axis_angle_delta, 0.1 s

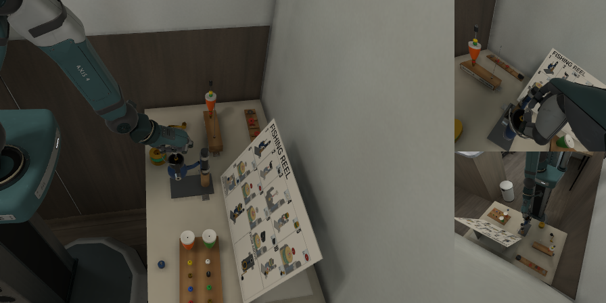R 453 137 183, -2 17 -99, 100 6 -1, 5, tips 18 32 107, 18 60 108, 7 44 64. Base. Camera 529 -512 973, 7 63 -77, 100 -7 4

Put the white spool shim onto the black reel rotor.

position: 0.0 0.0 -0.1; rotation: 0.74 0.26 0.62 0.2; gripper: 0.5; thumb: 0.0 -0.1 0.0; index: 0.0 0.1 0.0; middle: 0.0 0.0 0.0
base: 0.0 0.0 0.0
